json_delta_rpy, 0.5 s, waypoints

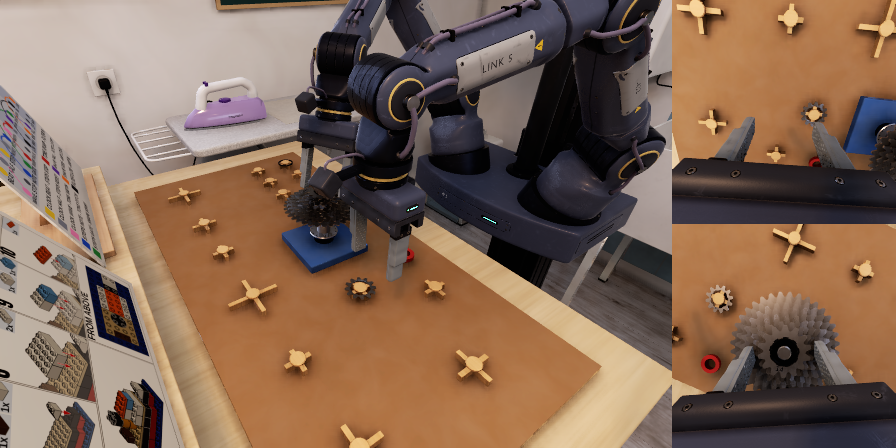R 553 -62 150, 26 14 -96, 48 -88 0, 69. L 605 154 152, 0 0 -100, 0 -100 0, 67. Base. Camera 879 460 482, -46 -68 -56, -83 56 0

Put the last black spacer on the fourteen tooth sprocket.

{"right": {"position": {"x": 0.3, "y": 0.3, "z": 11.9}, "rotation": {"roll": -0.1, "pitch": 0.0, "yaw": 0.0}}, "left": {"position": {"x": 0.0, "y": 0.0, "z": 0.1}}}
